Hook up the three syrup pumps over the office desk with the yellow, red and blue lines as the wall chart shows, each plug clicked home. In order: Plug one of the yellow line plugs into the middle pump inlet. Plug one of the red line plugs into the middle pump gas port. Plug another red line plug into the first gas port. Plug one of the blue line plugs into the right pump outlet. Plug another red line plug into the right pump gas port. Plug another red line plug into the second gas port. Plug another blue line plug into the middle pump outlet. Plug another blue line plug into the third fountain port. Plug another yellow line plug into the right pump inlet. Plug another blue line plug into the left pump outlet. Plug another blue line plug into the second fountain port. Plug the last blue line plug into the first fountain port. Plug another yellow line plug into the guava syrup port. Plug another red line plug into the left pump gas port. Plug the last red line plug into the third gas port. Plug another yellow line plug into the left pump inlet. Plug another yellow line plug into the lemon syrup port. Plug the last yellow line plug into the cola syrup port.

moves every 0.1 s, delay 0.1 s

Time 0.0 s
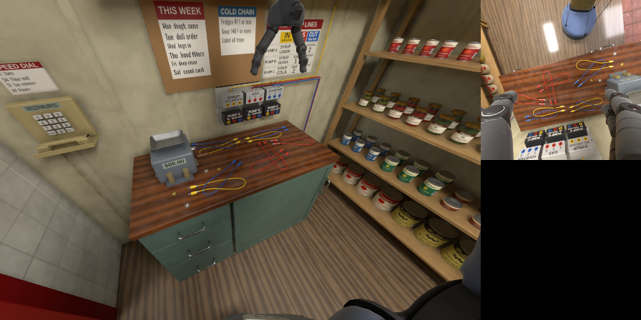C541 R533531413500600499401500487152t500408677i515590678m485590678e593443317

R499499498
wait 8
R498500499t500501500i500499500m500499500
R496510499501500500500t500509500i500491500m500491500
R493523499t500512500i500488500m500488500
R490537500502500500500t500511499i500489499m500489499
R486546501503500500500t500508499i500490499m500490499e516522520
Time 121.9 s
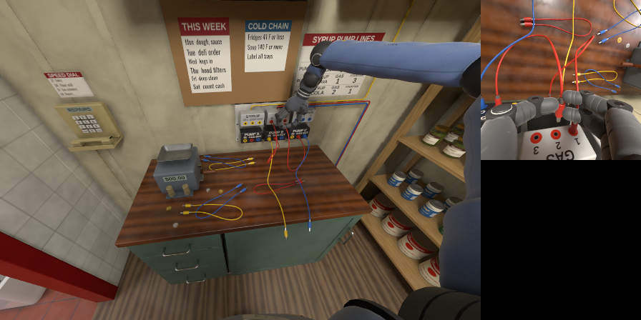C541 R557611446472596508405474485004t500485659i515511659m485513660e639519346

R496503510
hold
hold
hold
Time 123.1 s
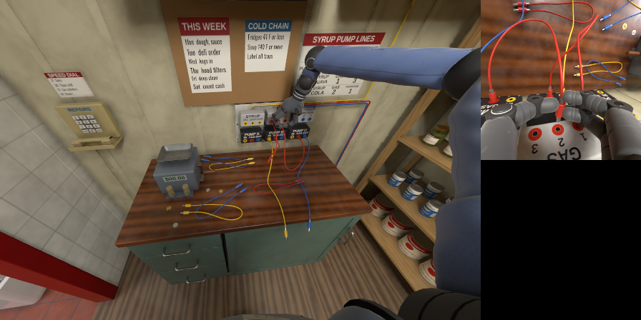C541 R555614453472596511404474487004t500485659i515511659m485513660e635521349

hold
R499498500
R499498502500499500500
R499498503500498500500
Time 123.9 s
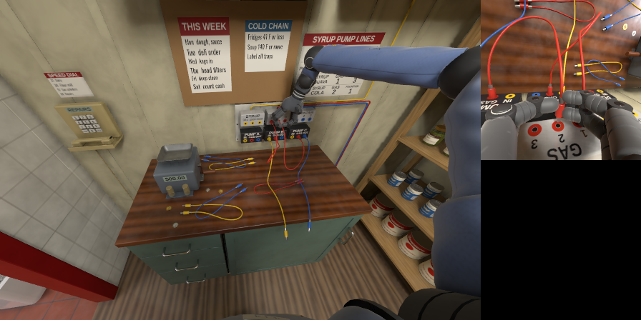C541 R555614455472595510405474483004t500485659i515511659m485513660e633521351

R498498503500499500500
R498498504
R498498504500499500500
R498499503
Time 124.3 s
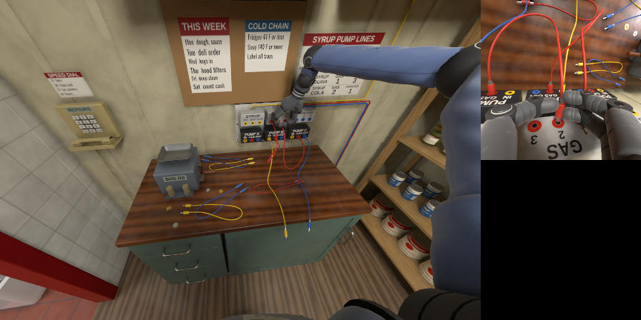C541 R555614457472595510405474482004t500485659i515511659m485513660e631521352

R499498503e493498504
R499498503
R498497504
R498498504
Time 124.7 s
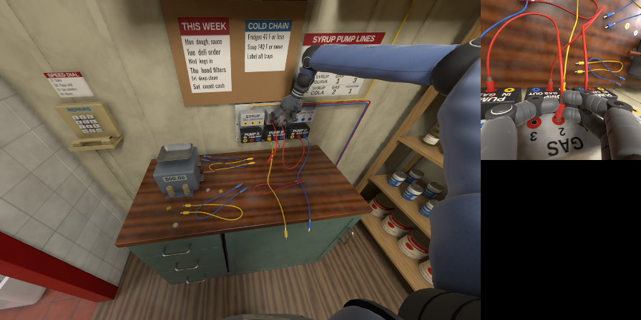C541 R555614459472596509405474481004t500485659i515511659m485513660e629519353

R498498505
R498498505
R498497505
R498497507
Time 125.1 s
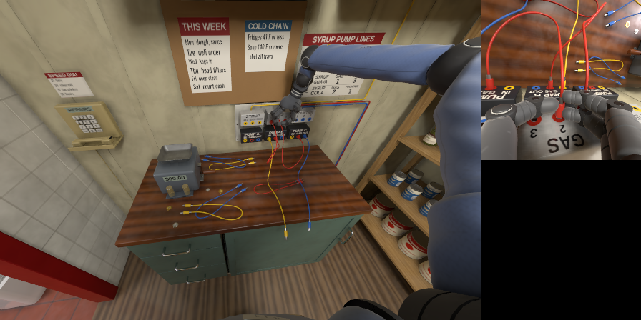C541 R554614461472596509405474481004t500485659i515511659m485513660e628520354

R498498507
hold
R499498501
hold
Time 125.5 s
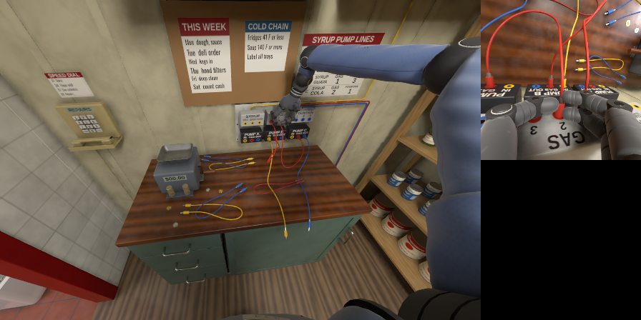C541 R554614462472596509405474481004t500485659i515511659m485513660e626520356

hold
hold
R499498499
hold
hold
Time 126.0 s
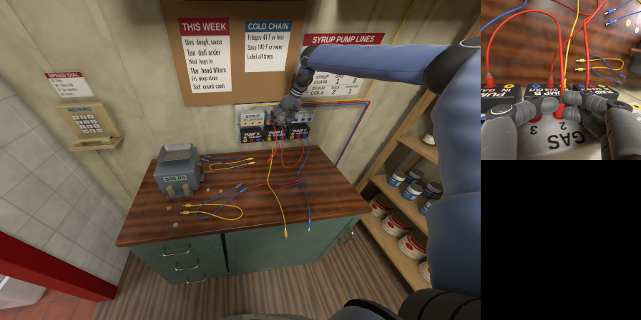C541 R554614462472595510405474481004t500485659i515511659m485513661e627520355

hold
R499498498
hold
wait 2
Ri500486493
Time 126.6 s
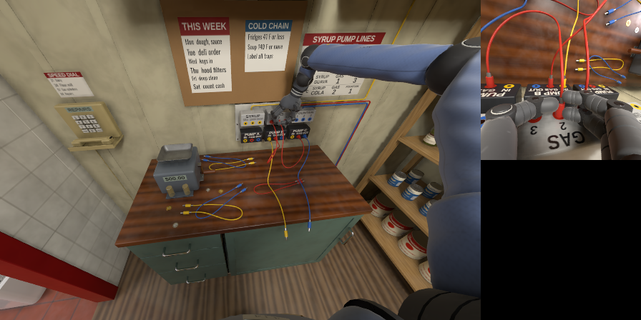C541 R554614462472595510405474481004t500485659i515511659m485513661e627520354

Rt500512492i500492496m500490494
Rt500500498i500503500m500500498
Rt500493501i500509501m500507500
Rt500492501i500511501m500508500
Rt500492501i500509501m500508500
Rt500497499i500504500m500503500
Rt500500499
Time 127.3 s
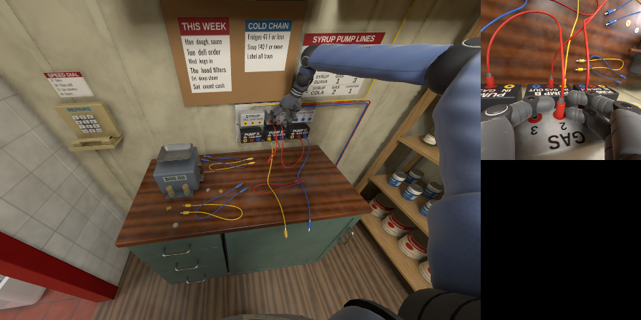C541 R554614462472595510405474481022t500477659i515521660m485521660e627520354

R500496498i500499500
R503487494
R504479486500501500500
R502480471501503499500
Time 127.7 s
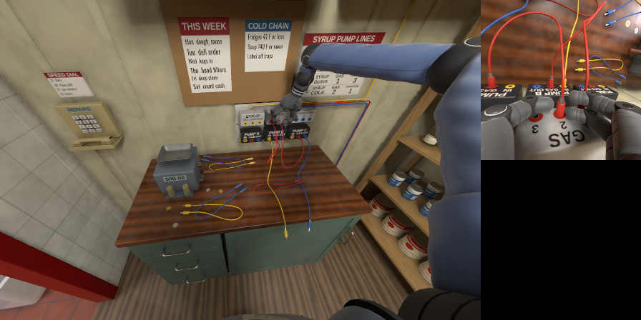C541 R556611460472595510405474482021t500477658i515521660m485521660e630518351

R496489458500507499500
R482506452500512498500e522506485
R468521453499515497500e510509495
R460530455499517497500e501512503
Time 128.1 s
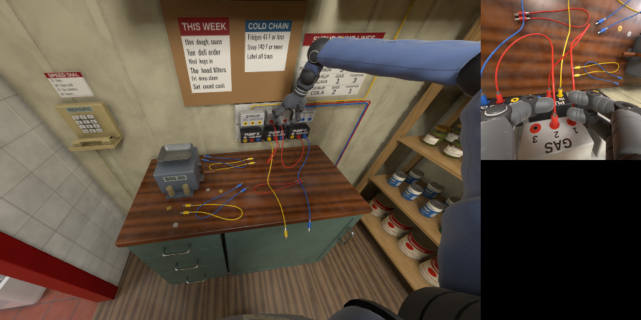C541 R551610443476596514403477495021t500478658i515521660m485521660e639519346

R459531458499518497500e495512508
R459532457499518498500e489512512
R460531457499517498500e483511516
R460531457499517498500e476511520
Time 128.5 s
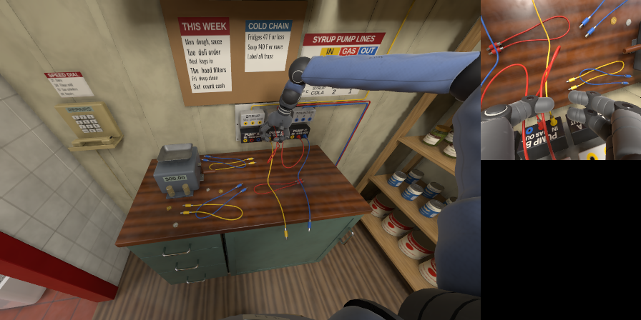C541 R535624425485597519404481521021t500478658i515521660m485521660e635523350

R459531458498517498500e470511523
R459532459498518498500e465512525
R459532459498518497500e459511527
R459531458498518497500e450498526
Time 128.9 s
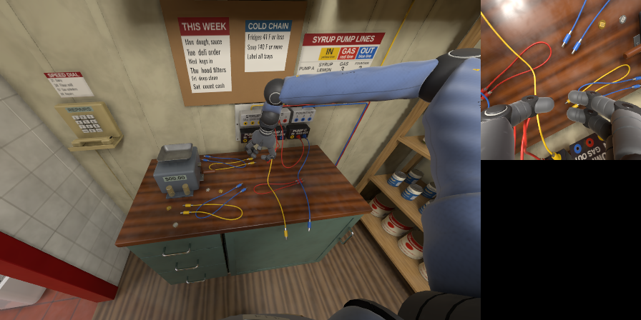C541 R518638407494598520413485546021t500478658i515521660m485521660e619526361

R459532458498517498500e445498525
R461534460498517498500e447509524
R464537463497517498500e449522523
R472539470497515499500e457528518
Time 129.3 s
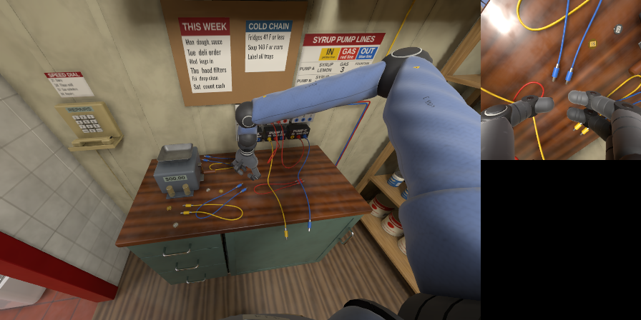C541 R503652392502598518425489565021t500478658i515521660m485521660e601527370

R481537480498511499500e472526512
R493530492
R501521500500501500500
R502509501
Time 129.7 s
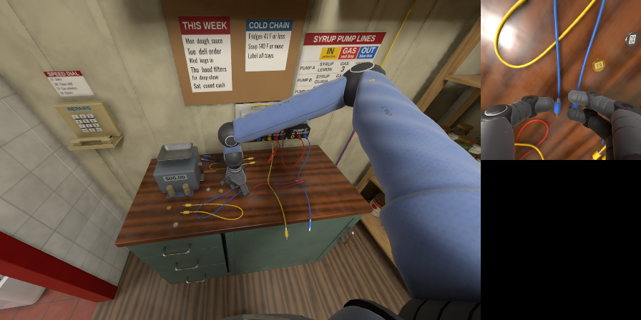C541 R496668383507599515437493577021t500478658i515521660m485521660e587537375

R500503499
hold
hold
hold
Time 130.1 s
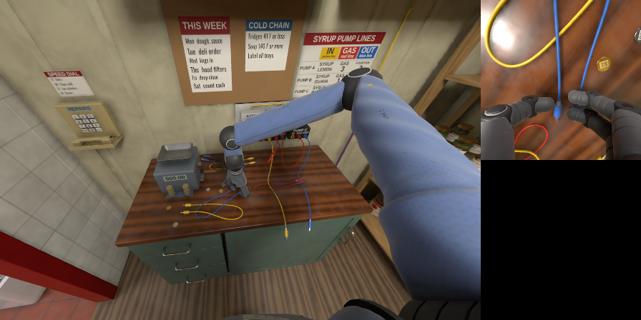C541 R496670384506599515437493577021t500478658i515521660m485521660e587538376

R501500501500501500500
R503501501500502500500
R504502501
R503502502500501500500
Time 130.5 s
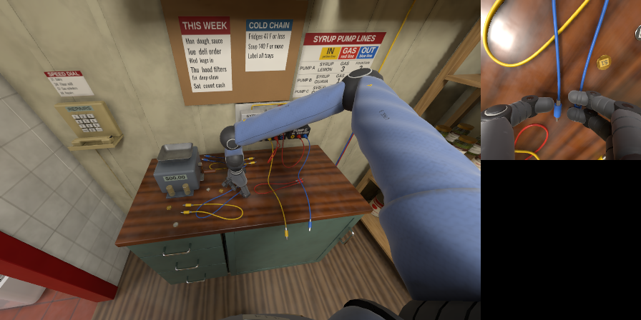C541 R497670384507599514438493578021t500478658i515521660m485521660e588539376

R503502502500502500500
R503502501
R502503501
R502503501
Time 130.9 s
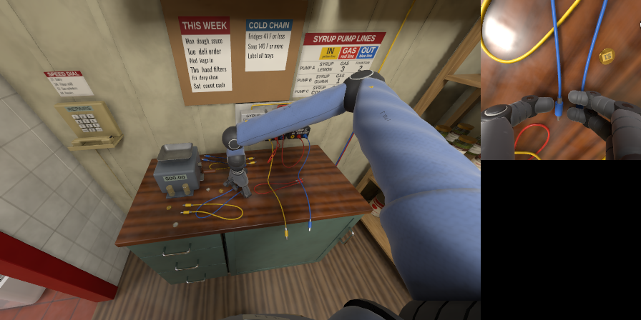C541 R498672385507599514439493579021t500478658i515521660m485521660e589540375

R502502499
R502502498
R503501496
R503501495
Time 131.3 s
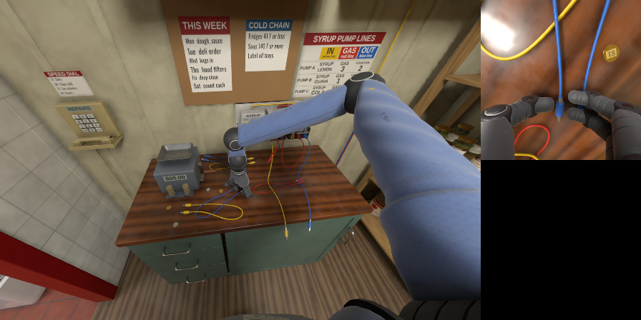C541 R499674386507599514439493579021t500478658i515521660m485521660e590541375

R503501495
R502501495500501500500
R502500495500503500500
R502500495500505500500
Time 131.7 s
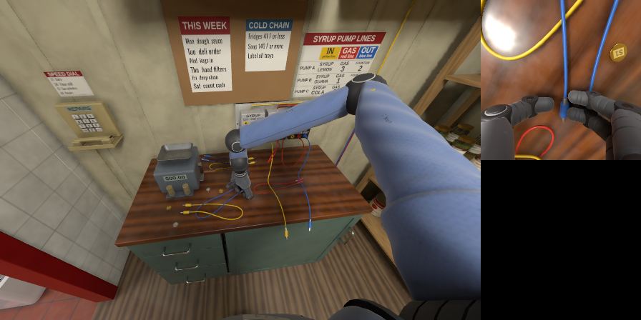C541 R501674384507599514440493580021t500478658i515521660m485521660e591542375

R500501497
R499502499
R498502500e498500501
R499499499e501502500
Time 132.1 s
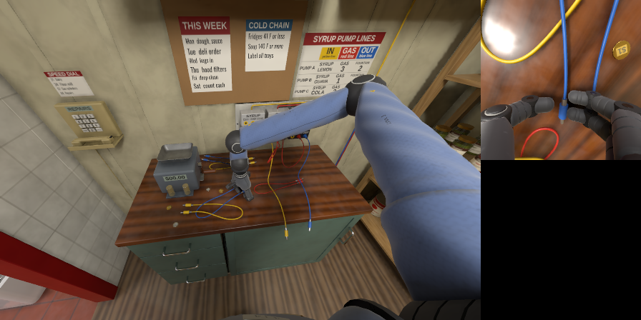C541 R501675383507599514443493582021t500478658i515521660m485521660e591543375

hold
hold
hold
hold
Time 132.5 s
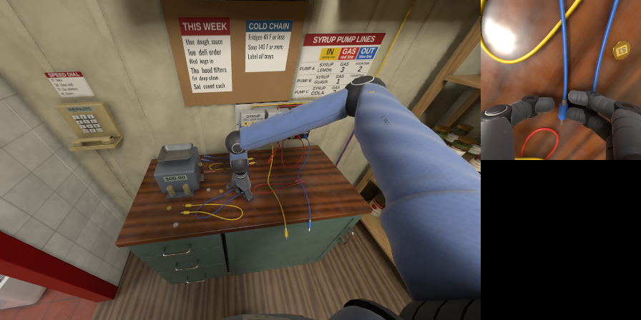C541 R501676383507599514443493582020t500478658i515521660m485521660e592544375

Rt500499501
R499498500t500504501i500496501m500495500
hold
R499499499t500504500i500495500m500495500
